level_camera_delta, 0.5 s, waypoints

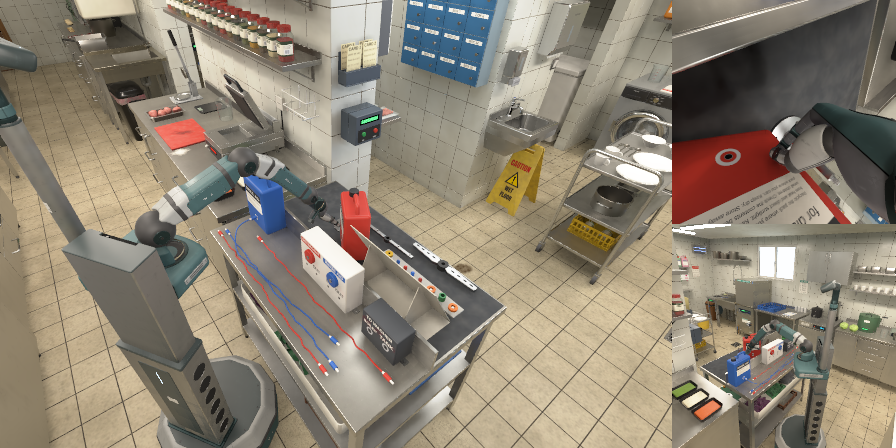R 15 1051 1268, 81 58 -9, -35 60 72, 0, tips 21 43 122, 17 52 125, 7 44 68. Base. Camera 1138, 0 64 77, 100 -1 0

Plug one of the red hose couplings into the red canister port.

R517503511500500499500t497517494i504481492m500501496 B500500500
